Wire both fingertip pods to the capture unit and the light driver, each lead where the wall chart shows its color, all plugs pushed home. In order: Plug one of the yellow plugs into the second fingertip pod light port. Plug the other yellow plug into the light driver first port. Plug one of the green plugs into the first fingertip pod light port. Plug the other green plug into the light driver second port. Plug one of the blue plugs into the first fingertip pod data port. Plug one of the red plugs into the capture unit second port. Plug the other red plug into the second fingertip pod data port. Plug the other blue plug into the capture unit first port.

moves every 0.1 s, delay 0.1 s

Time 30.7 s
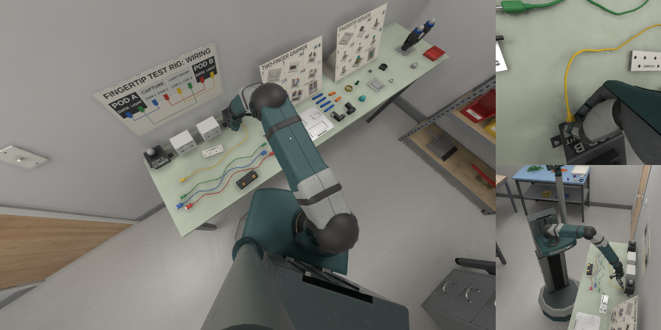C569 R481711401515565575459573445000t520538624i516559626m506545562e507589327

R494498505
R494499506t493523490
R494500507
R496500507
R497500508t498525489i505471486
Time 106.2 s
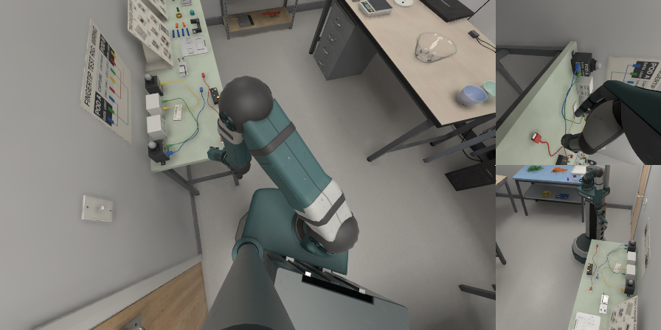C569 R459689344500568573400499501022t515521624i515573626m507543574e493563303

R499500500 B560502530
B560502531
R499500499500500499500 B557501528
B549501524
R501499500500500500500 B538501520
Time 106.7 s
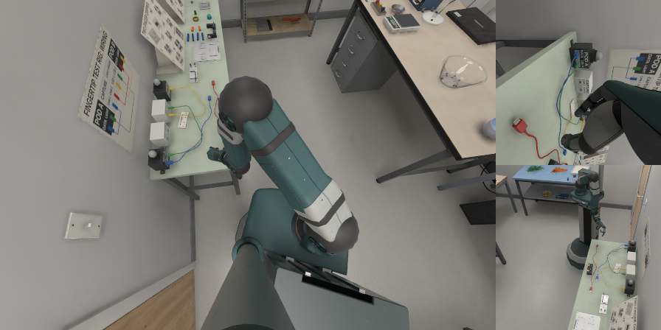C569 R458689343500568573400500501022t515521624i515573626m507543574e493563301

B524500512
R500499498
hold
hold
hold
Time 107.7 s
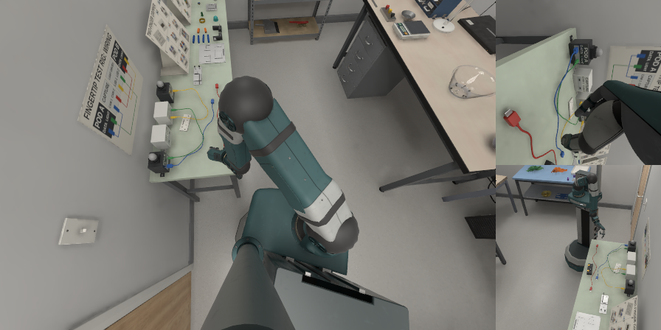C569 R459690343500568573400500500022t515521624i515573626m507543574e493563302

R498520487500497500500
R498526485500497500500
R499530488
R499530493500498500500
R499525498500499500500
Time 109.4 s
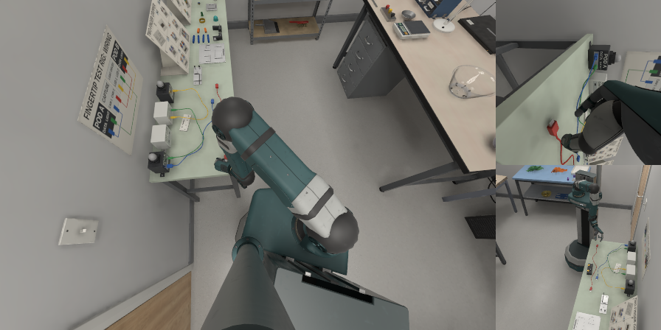C569 R465708338501568573400500501022t515521624i515573626m507543574e487582309

hold
hold
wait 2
R499507505500501500500t500503500i500496500
R497514511t501511498i501488498m500500498
R495520516500502500500t501504499i501494499m500501500
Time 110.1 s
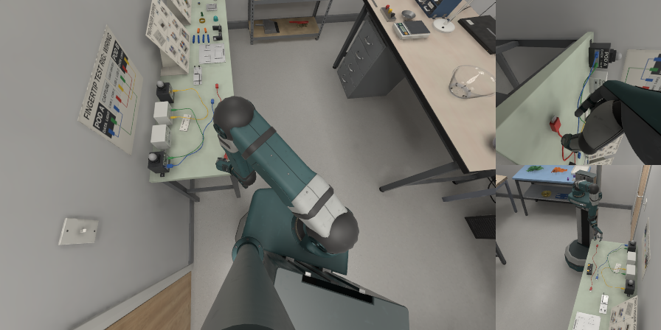C569 R465710340501568573400500502020t515522624i515571626m507543574e487584311

R495522517500502500500t501512498i502488497m500500498
R497519514500502500500t499496501i499505501m500500502
R498513509
R499506504
R500502501
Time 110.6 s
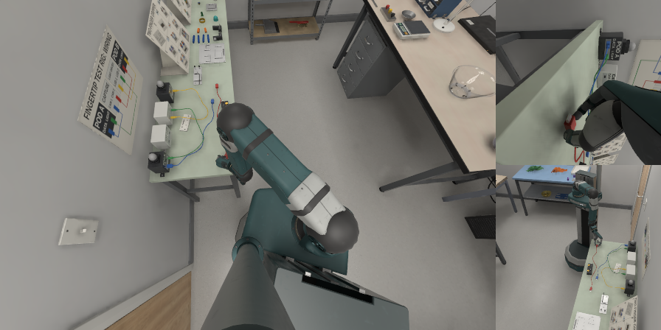C569 R463719347504568573400500505015t515526624i515568625m507543574e487592313

hold
Rt501499500
Rt501505500i501495500
hold
hold
Rt500504500i500494500
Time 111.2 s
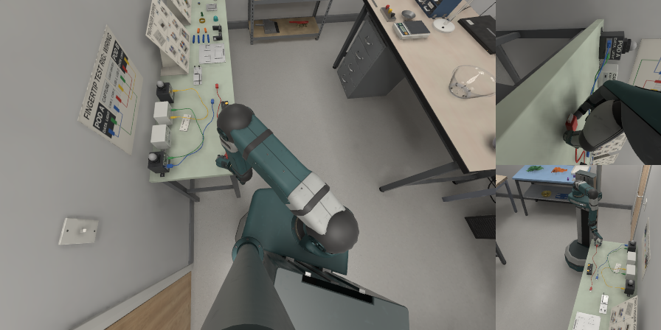C569 R463719347504568573400500505011t515528624i515566626m507543575e487592313

Rt500504500i500494500
Ri500494500
Rt500504500i501493499
Rt501502499i501494498m500500499
R499501499t500504499i501492498m500500497
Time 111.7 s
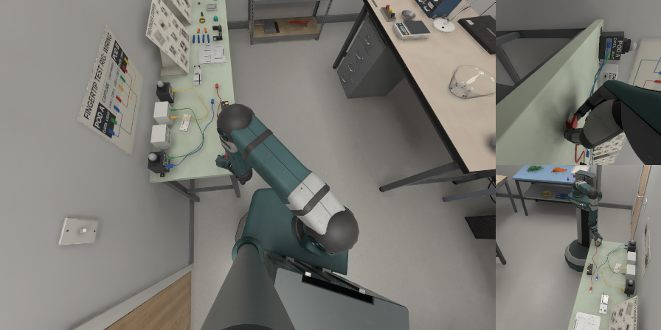C569 R463719347503568573400500505007t515531625i515562626m507543574e487592313

R489500495500497500500i501493498
R478500490498496500500t501507498m500500497
R469499489491498500500m500500497
R466499489484503501500t501506499m500500497
R472499491479508501500m500500497
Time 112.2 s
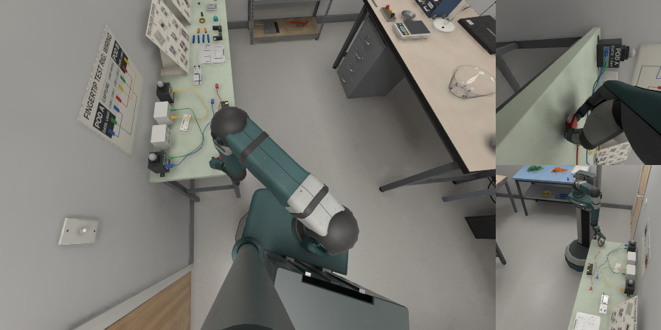C569 R451719343502576565400499503007t515530624i515560626m507544570e483588308

R480500494478513502500t501506499m500500497
R488500498479516503500
R494501500480518504500
R497501501482520505500
R499501502483520506500
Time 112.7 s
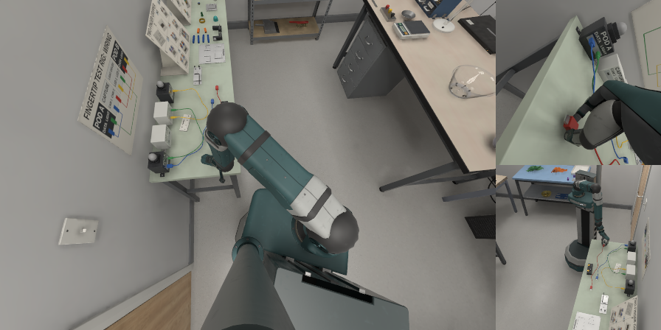C569 R446719341510595531405499532007t514529625i516559625m507544567e483582306

R500502502484521507500
R501502503485522507500
R502502503486522508500t504507498
R502502503488522510500
R503502502489522511500
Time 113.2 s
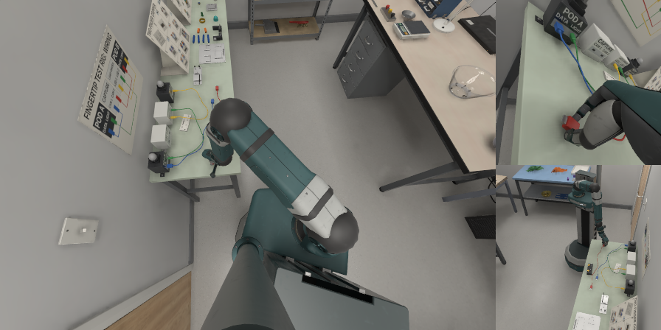C569 R446719341502600502425500566007t515530624i516559625m507544567e485581308

R504502502489522511500
R504502502490522512500
R505502502491522514500
R505503501492522515500
R505503501493521516500
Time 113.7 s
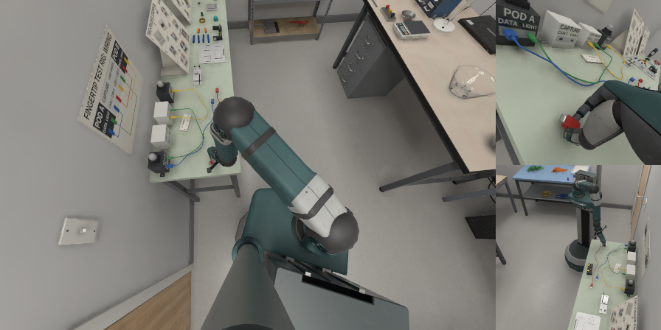C569 R446719341476596489457500590006t516530624i516560625m507544567e487583310

R505503500494520517500
R505504500494519518500
R505504499496518520500
R505505499497517521500
R505505499498515522500t500507499
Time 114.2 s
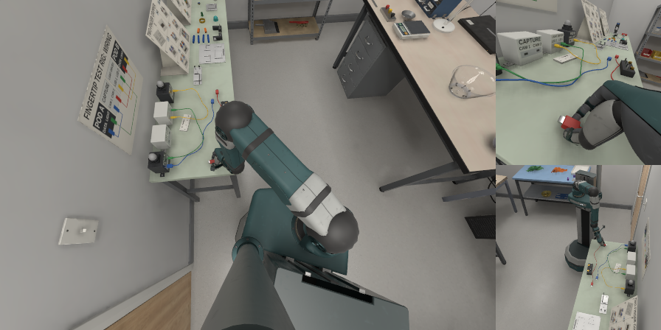C569 R447719341442581494489499599006t516530624i516560625m507544567e486590312

R505505499498513522500
R504505499499510520500
R503504499500507516500
R502503499500504509500
hold
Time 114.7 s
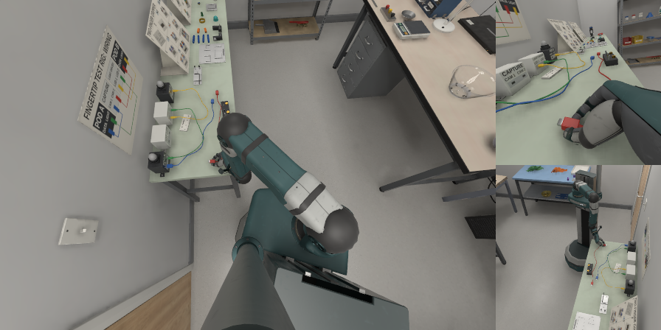C569 R447719341420559504506500600006t516531625i516560626m507544567e485603314

hold
Rt500509497i501493498
R500500500t500517494i502485495
R498494499t501526490i504477490m500501499
R494485499500499500500t502526489i504475489m500501498
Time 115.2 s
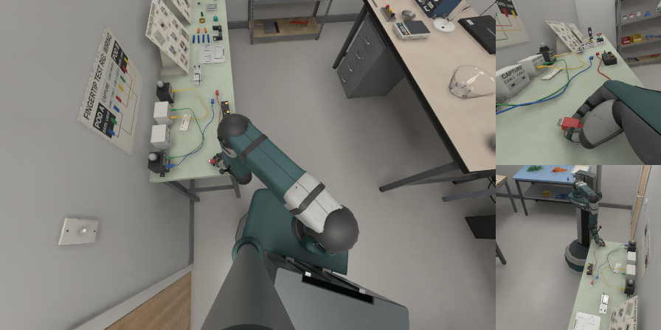C569 R447719340419559504506501600005t515532624i515560626m507544567e485602314

R489474499501498500500t502519494i503481493m500500497
R484465500501497500500t502511497i501488496m500500497
R478459505500497499500i499488496m500501498
R473457511500497498500
R468459518500497497500
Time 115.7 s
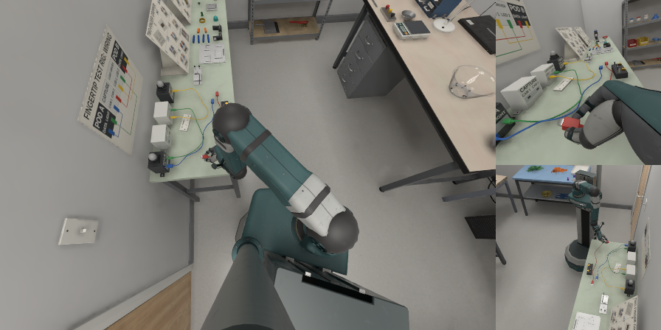C569 R437700342420560501501500600006t515532624i516560626m507545563e485583309

R464465526500497496500
R463475533499498495500t502514496i502487496
R462484538499498494500t502517495i503484495
R463494541500498494500t502519493i503482493
R464503543500498494500t502521493i504479492
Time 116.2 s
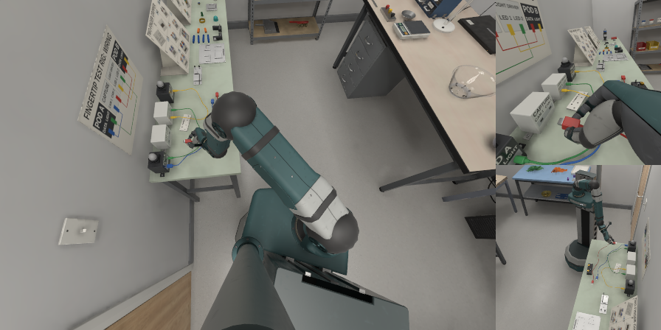C569 R417689360426567497497501600006t516532624i516561626m507545563e487576306

R466513542500498495500t502523491i504476490
R467520541500498495500t502525490i504474489
R469528536500498496500t503525490
R471533531500498497500
R477534522500499498500
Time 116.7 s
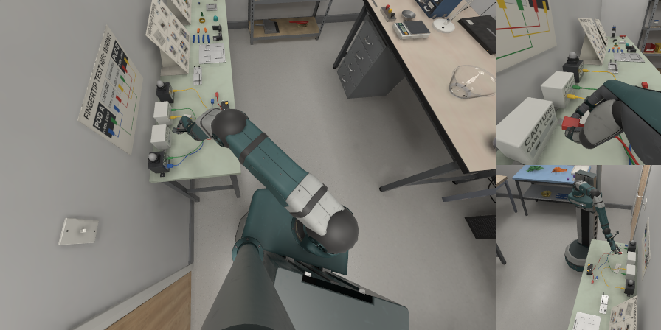C569 R399701379433574494493502600005t515533624i518560626m507545563e483600311

R482531515500499499500
R488526508501499500500
R493519503501499500500
R498511501
Rt504522491i502477490
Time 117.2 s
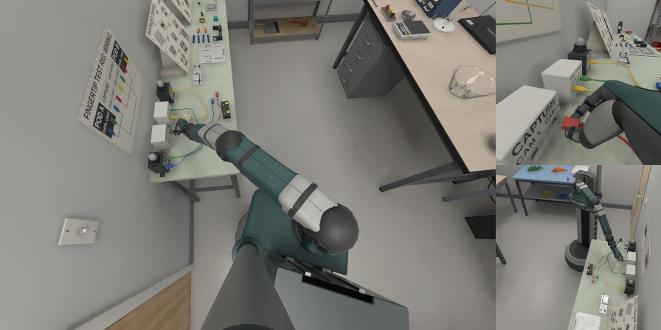C569 R392712382434575493492502600005t515533624i518560626m507545563e482619310

Rt504515495i500484494m500500499
Rt504511497i500488496
Rt503512497
Rt501512496
Rt500513496
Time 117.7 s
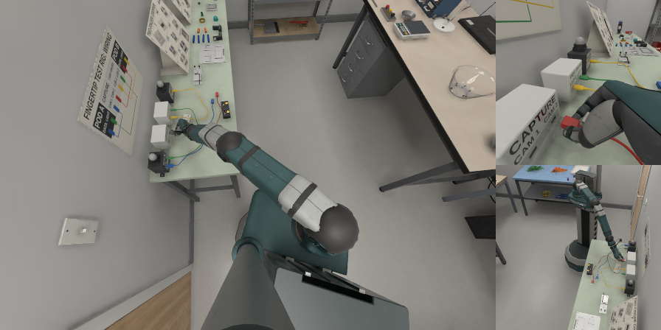C569 R392712383434575493492502600006t518532624i516560626m507545562e482619311

R500500501
hold
hold
hold
R499500499502499500500t499512496
R498501499504497499500
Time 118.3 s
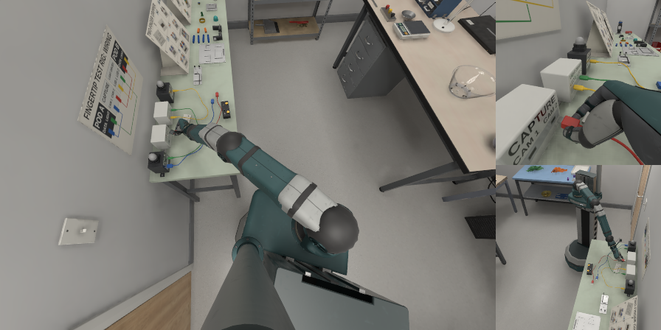C569 R392712383434575494491501600006t518532624i516560626m507545562e482620311

R496501500505496499500
R495500500504497500500
R495501499503498500500
R495500499501499501500
R495500498
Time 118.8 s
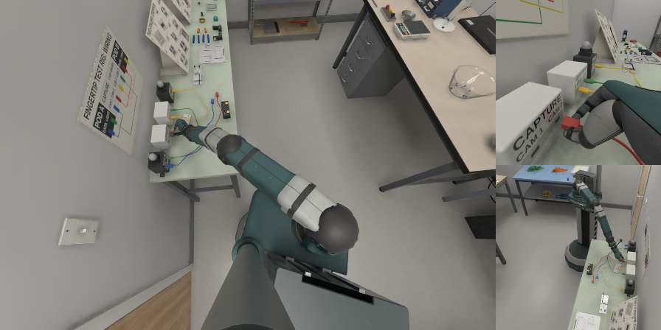C569 R390713383435576495487495599006t517532624i516560626m507545562e482623310

R496499498500500501500
R496498498500500502500
R495498497t501514496i502485495
Rt502517495i503482494
Rt503519493i503480492
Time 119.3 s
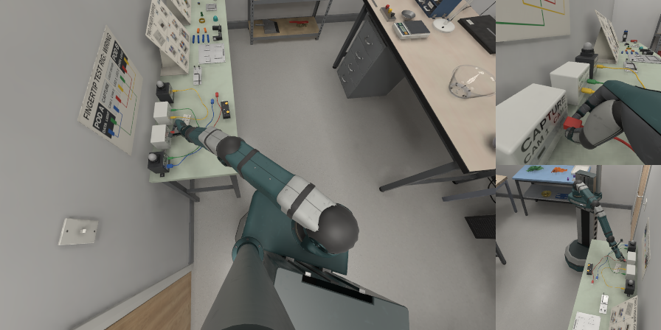C569 R388713382433574495487495599005t514533624i516561626m507545562e481624309

Rt504521493i504477491
Rt504523491i504474489
Rt505524490i505473488
R498500499
Rt505529487i503468484
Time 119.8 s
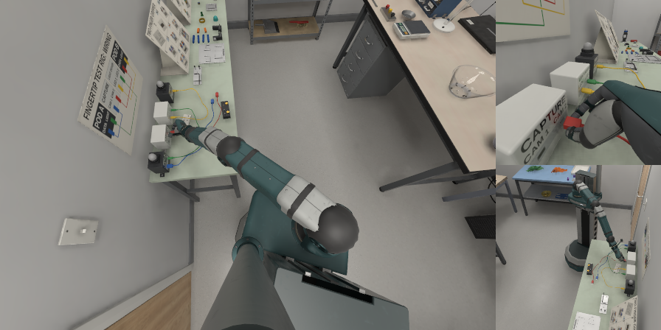C569 R388713382433574495487495599004t514534623i517561626m507545562e481624309

R497498497500500501500t506530486i505467483
R495498496
R494499495500500501500
R493499495
R492500497500499501500
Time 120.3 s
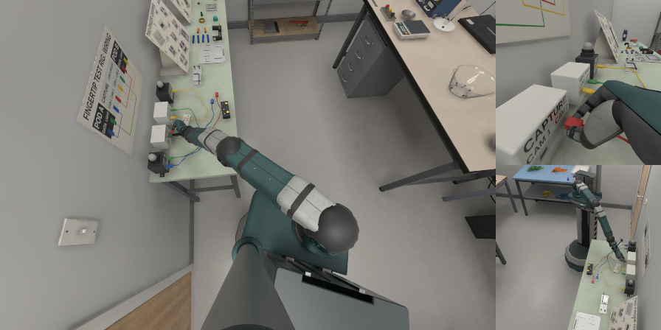C569 R387712381432573495487495599004t513535623i515562626m507545562e481624308

R492501498
R492499498
R492498498
R493497497t509528487
R493498496t507528488i507465483
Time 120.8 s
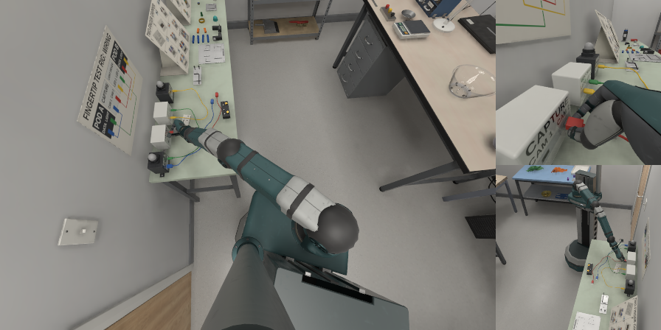C569 R386712382432573495487495599003t512536623i515562626m507545562e481626308

R494499496
R494500496
hold
hold
R495501494500500501500
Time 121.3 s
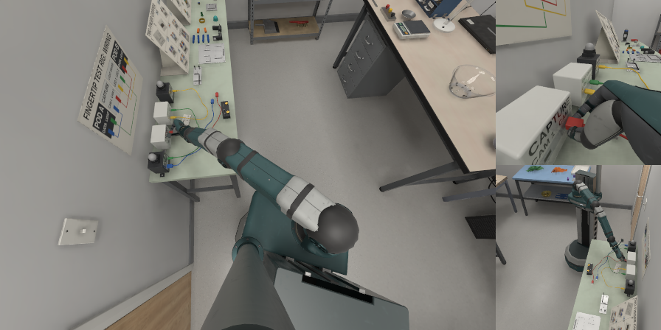C569 R386712381432573495487495599003t512535623i515562626m507545562e481626308

R496501492
R495500493
R495499495
R498499497
R501500498501499499500
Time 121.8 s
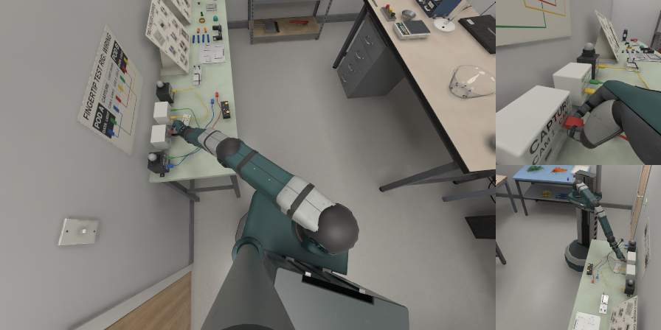C569 R386712381431573495488495599003t513536623i515563626m507545562e481625308

R502500499
R502499499500500499500
R503499500t503528487i507464482
R502499499
R499500498
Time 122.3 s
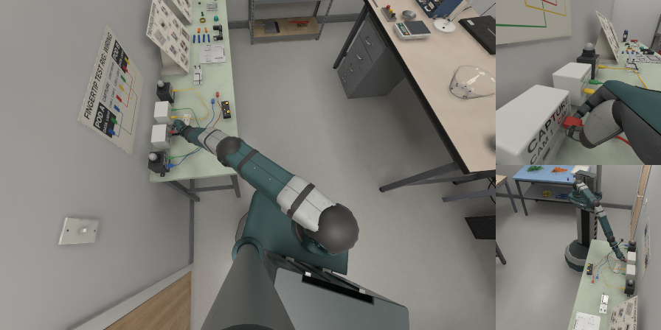C569 R388712382432573495487495599004t515535623i516562626m507545562e482624309

R497500496500500501500
R497499496
hold
R497499496
hold
R498499497t501522491i505472488
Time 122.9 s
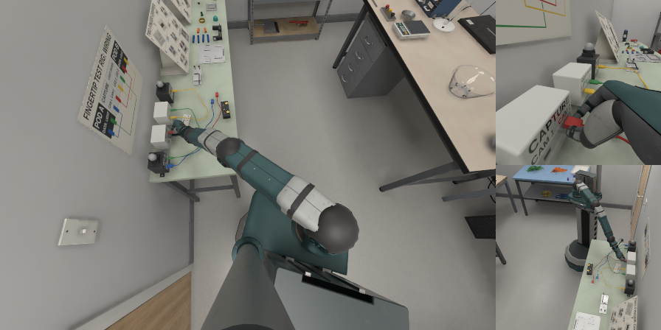C569 R386712381432573495487495599004t514535623i515562626m507545562e481625308

R499499498t501508497i502490497
R501497498t500499500i500501500
R504490498501499500500t501497500i500503500
R507482497504499501500t500495500i500504499
R512475494509498503500t501485501i500510499m500499505
R515471490516496505500t501488501i500509499m500498507
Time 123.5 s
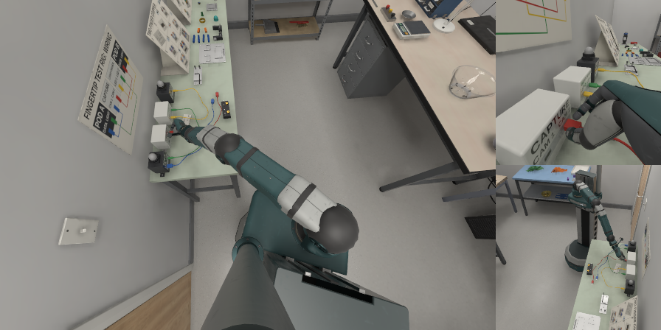C569 R389707380431572498486490599010t514531623i515567626m507545562e481614310

R514471485522494505500t501492501i500505500m499499508
R513474480525492503500m499500507
R510477476525491496500i500499500
R507480475521491489500m500500503
R503484477514491485500i500499500
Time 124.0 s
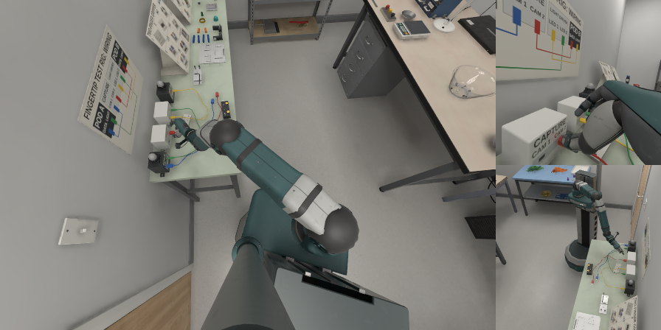C569 R396693372429569516474453584023t515521624i515574626m506544573e480597308

R501490481507492483500m500500501
R499494488503494485500m500500501
R499496493500496489500
R499498496
hold
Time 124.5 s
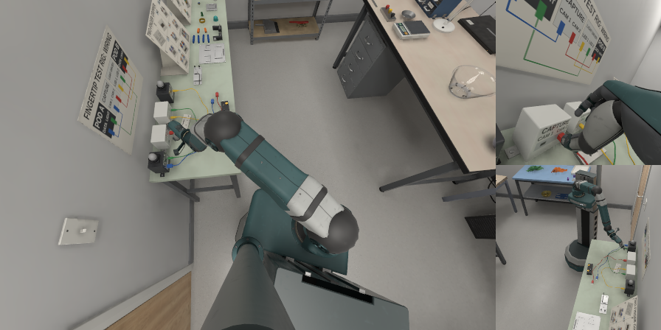C569 R397689365446582517453454576023t515521624i515573626m506543574e480588305

hold
hold
B500500496
B500500485
B500500468
R502500501 B500500452
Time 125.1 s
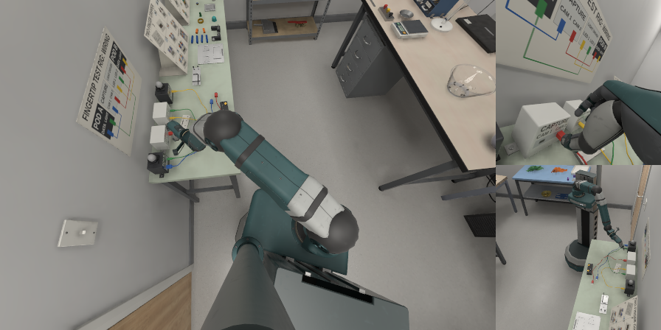C569 R397689365446583517453454576023t515521624i515573626m506543574e482588306

R502500502500500500500 B500500440
B500500433
B500500430
R501499500 B500500432
B499500438
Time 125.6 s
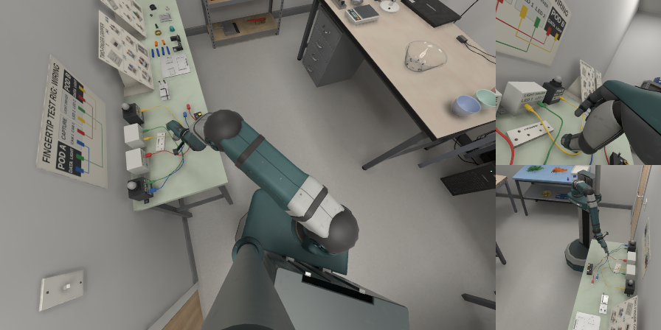C569 R398689365446583517453454576023t515521624i515573626m506543574e482587306

B499500449
R499500499 B499500462
R499500499 B500500479
B501500495
R499500499 B505500504
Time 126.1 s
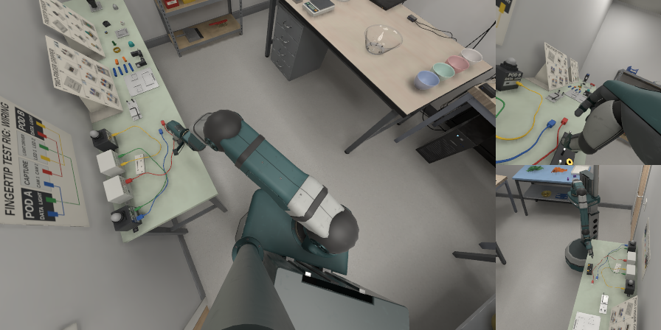C569 R397689365446583517453454576023t515521624i515573626m506543574e480588305

R500500499 B511500509
B517500513
B523500518
B529501522
R499500500 B534501526
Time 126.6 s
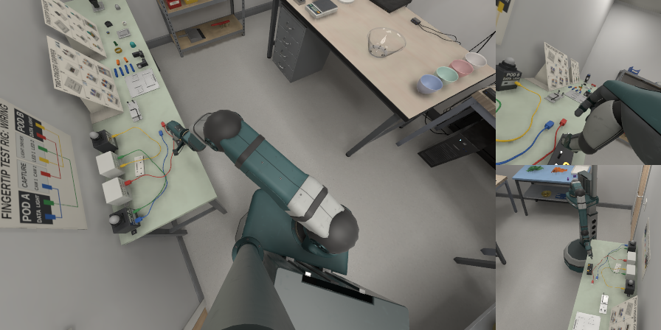C569 R397689365446583517453454576023t515521624i515573626m506543574e480588306

B539501528
R500500500 B545502530
B550502534
B554502535
B558503537
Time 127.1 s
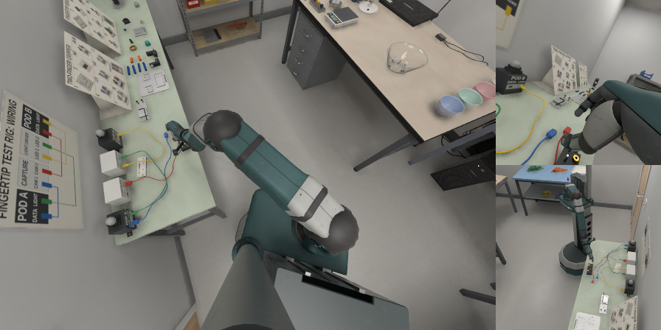C569 R397689365446583517453454576023t515521624i515573626m506543574e480588307

B561503540
B565503541
B568503541
B571504544
B572504545
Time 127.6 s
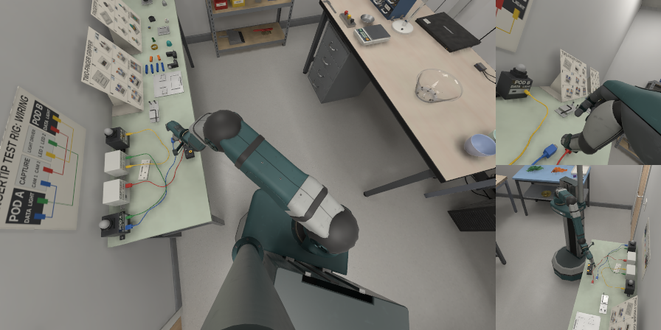C569 R397689365446583517453454576023t515521624i515573626m506543574e480588308

B573504543
B574503543
R500500500 B575504545
B575504546
B575504545
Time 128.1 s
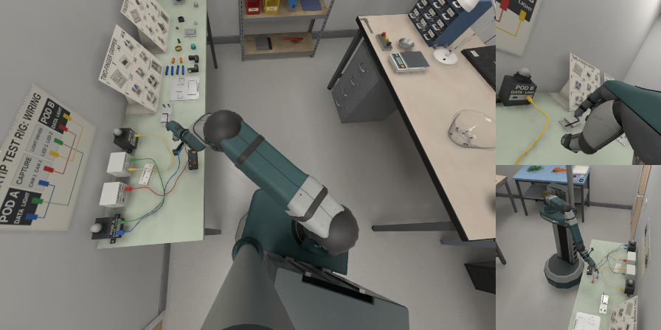C569 R397689365446583516453454576023t515521624i515573626m506543574e480588307

B574503544
B573503544
B571503543
B568503542
B566503541
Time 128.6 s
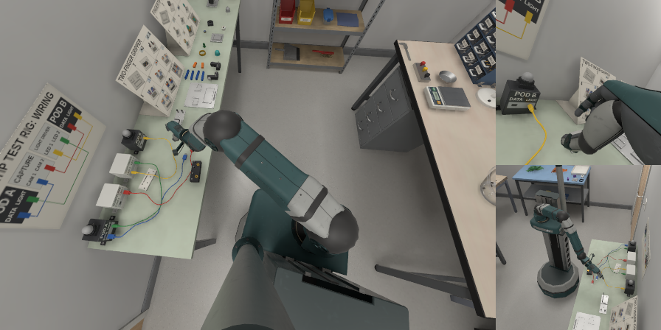C569 R397689365446583517453454576023t515521624i515573626m506543574e480588307

B563503538
B559503535
R500500500 B555502533
B551502530
B546502528
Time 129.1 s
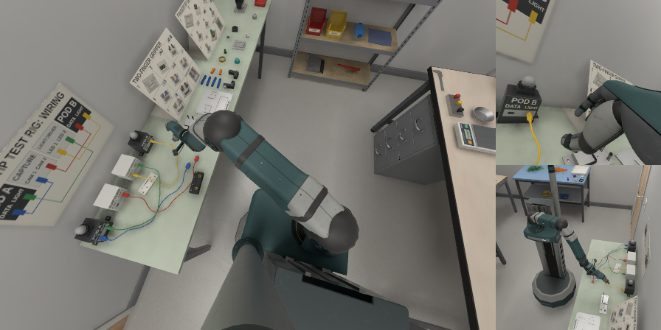C569 R397689365446583517453454576023t515521624i515573626m506543574e480588307

B540502525
B536501520
B531501516
R501499501 B525501513
B519501510
